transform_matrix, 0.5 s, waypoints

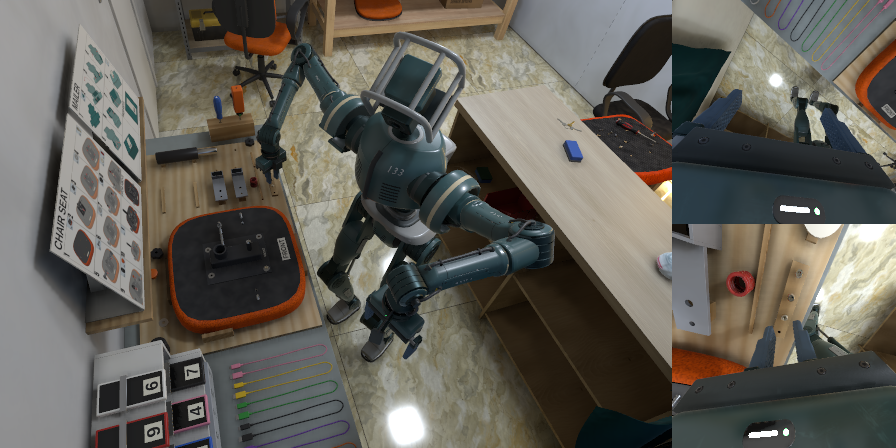R 201 -426 76, 0 0 -100, -100 -9 0, 26. L 449 366 386, 0 0 -100, 0 -100 0, 110. Base. Camera 850 553 1277, -45 -43 -78, -75 66 7
right matrix: 0.092 -0.996 -0.003 0.201 -0.996 -0.092 0.002 -0.426 -0.002 0.003 -1.000 0.076; gripper: 0.026
left matrix: 1.000 -0.001 0.001 0.449 -0.001 -1.000 0.000 0.366 0.001 0.000 -1.000 0.386; gripper: 0.110
base: 0.000 0.000 0.000

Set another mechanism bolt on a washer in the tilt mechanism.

right matrix: 0.092 -0.996 -0.005 0.200 -0.996 -0.092 -0.001 -0.429 0.001 0.005 -1.000 0.039
left matrix: 1.000 -0.001 0.000 0.449 -0.001 -1.000 0.000 0.366 0.000 0.000 -1.000 0.385
